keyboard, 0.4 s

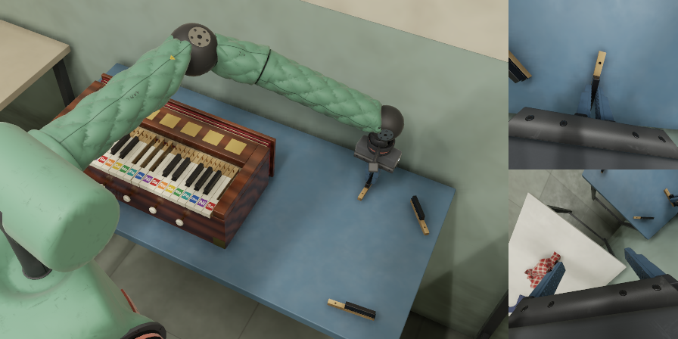R 556 806 614, -1 100 0, -40 0 92, 110. L 331 1212 1010, 0 100 0, -84 0 54, 9. Camera 1243, 1 76 65, 100 -1 0

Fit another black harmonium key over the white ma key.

L> a1 r15 x9
